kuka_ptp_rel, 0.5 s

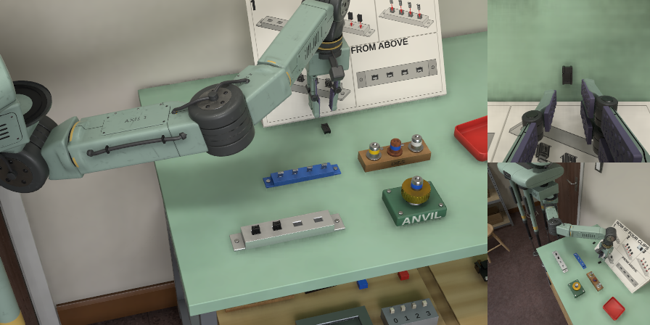R joints 38 103 -89 72 -78 95 139, 838 -18 63, 0 0 -100, -97 26 0, 28. Torso joints 569. Base. Camera 86 -1140 1121, 33 66 -67, 88 -47 -3

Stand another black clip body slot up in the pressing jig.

PTP_REL {A1 0.25, A2 -3.42, A3 -0.91, A4 1.55, A5 -2.94, A6 -2.15, A7 0.90}
